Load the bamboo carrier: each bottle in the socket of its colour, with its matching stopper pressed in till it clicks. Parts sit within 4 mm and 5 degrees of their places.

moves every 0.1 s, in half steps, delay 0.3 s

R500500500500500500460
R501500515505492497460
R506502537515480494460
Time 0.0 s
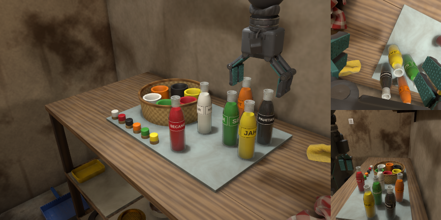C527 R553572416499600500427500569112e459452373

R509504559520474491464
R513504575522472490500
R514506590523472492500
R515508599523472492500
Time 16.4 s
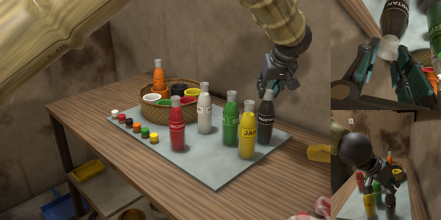C527 R574592460498582557400500497030e505485347

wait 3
R498496501
hold
hold
R497476499
R495454503500498500500
R479440520500492500500e479472511
R459440542500484500500
R444446564499480498500
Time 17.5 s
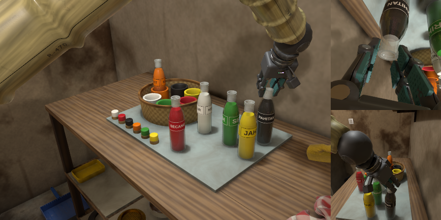C527 R574589460498582557400500497030e505484347

R434452576499480498500
R430456581502480499500
R428458582502480499500
R429464579500480500500
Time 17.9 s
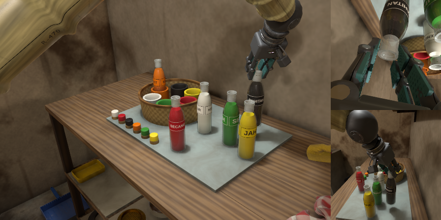C527 R565578470491582556401500485030e500480352

R430470581500478500500
R429472584500478500500
R429476584502480499500
R427480584502480499500
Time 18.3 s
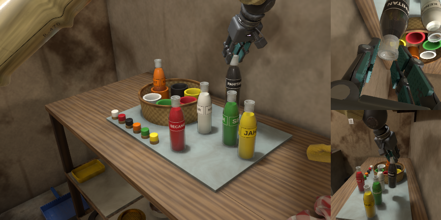C527 R549570488483582554405500470030e496478362

R426486585500478500500e474522571
R429490588500478500500e473528576
R430496590500480500500e474536575
R432498589503480501500e474542578
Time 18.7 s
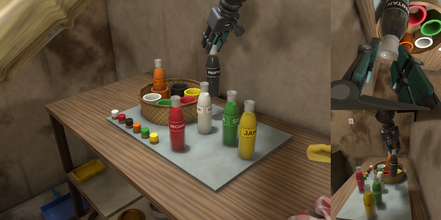C527 R534565506475582551411500455030e491481375

R432498589503480501500e470548580
R435498590500480500500
R436496589500480500500
R445498575502480499500
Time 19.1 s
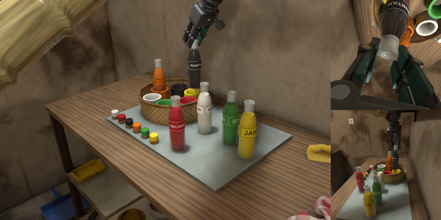C527 R519565525466582546419499442030e485489392

R458498557502480499500
R479498529502488499500
R491498509
hold
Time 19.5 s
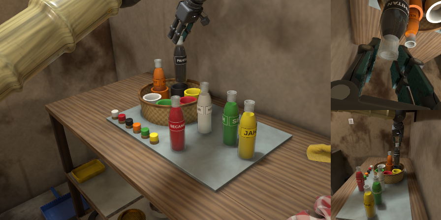C527 R506565543460582540429499430030e477503411

hold
R500512500
R501530502
R503546501
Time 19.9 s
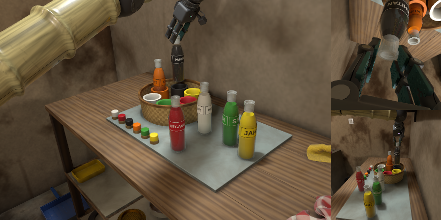C527 R505565545458582539431500427030e475509415

R502550499
R499556498
R499560498
R499554498
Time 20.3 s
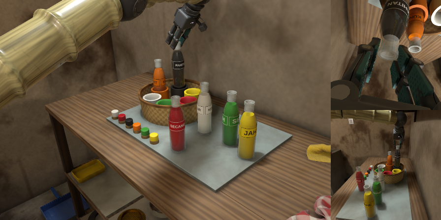C527 R505573546458582539431500427030e476511416

R501538497
R501520497
R499508498
hold
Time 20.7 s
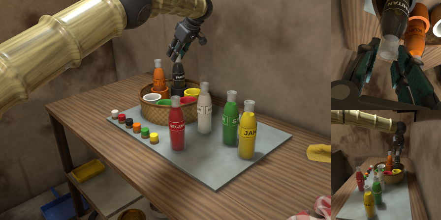C527 R505586546458582539431500427030e478515416

hold
R500502500500500500524
hold
hold
hold
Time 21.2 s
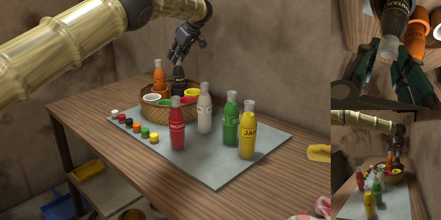C527 R505588546458582539431500427030e478517416

hold
hold
R498472501
R500444496500502500500
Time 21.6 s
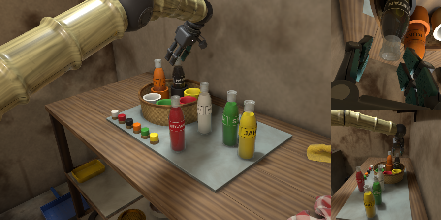C527 R505588546458582539431500427054e478517416

R507440476500514500500
R516456453500524500500
R525472428500528500500
R531484410500530500500
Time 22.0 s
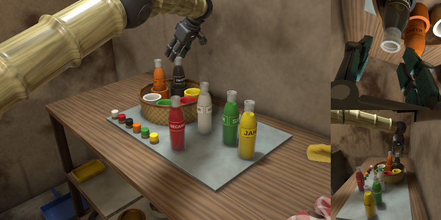C527 R505582545459582540431500428054e478514415

R533492401500530500500
R534498395498528501500
R534504395498528501500
R536510394498530501500e506434418
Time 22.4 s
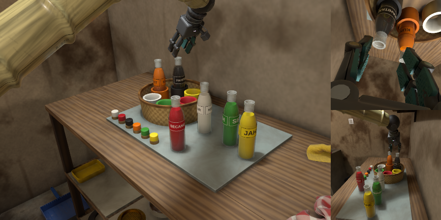C527 R510576531468582548418500443054e482493398

R534512393498528501500e500440423
R532512394500528500500
R532516399497528499500
R529518405497528499500
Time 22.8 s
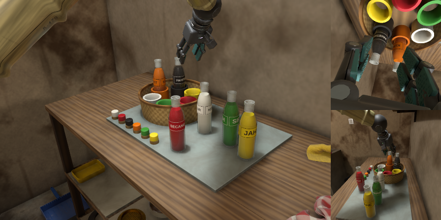C527 R517577509479582554407500463054e486477378

R523518420498530501500
R517516439498528501500
R509508466497516499500
hold
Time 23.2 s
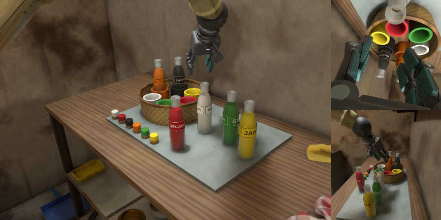C527 R524580486491582557401500484054e486467363

hold
R499500503500500500500
R500500500
hold
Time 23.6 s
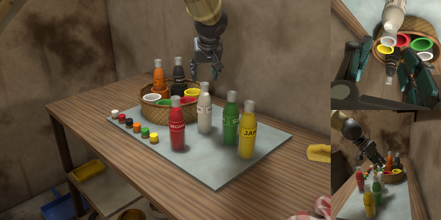C527 R527582478498582557400500497054e483463358

R499502503
R498516508
R499532514
R500540516
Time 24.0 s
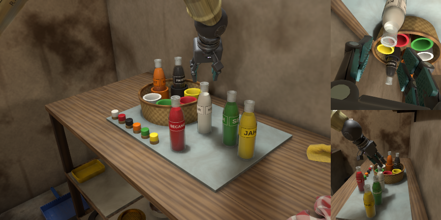C527 R527582478498582557400500497054e483463358

R500536513
R500522509
R500510504
hold
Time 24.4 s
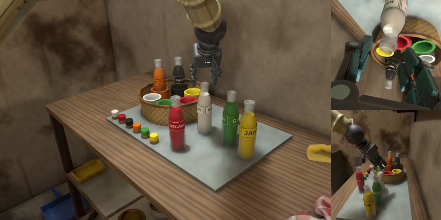C527 R527588480498582557400500497054e486466362

hold
R498498501500500500460
R498498501500500500460
R498500501500500500460
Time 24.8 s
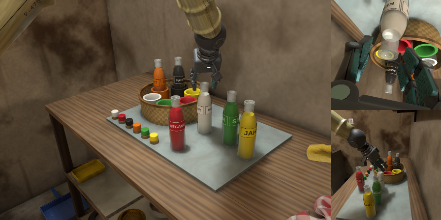C527 R527591481498582557400500497054e487469363

R499500498500500500471
hold
hold
hold
